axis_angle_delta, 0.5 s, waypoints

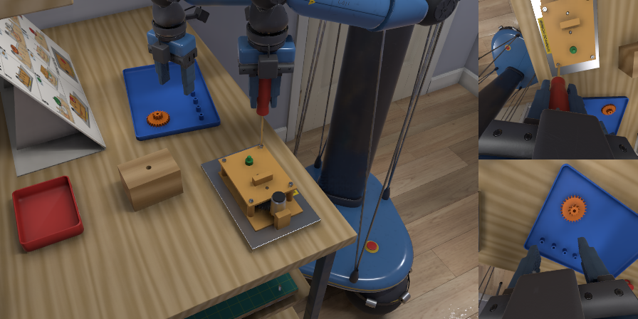R 300 -400 109, 0 0 -100, -24 -97 0, 60. L 384 -172 185, 0 0 -100, 39 -92 0, 27. Base. Camera 1045 14 723, -66 -23 -72, -34 94 0

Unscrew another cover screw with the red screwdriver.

right position: 0.0 0.0 0.0
left position: 0.0 0.1 -0.4; rotation: 0.01 0.00 1.00 18.1; gripper: 0.0
base: 0.0 0.0 0.0
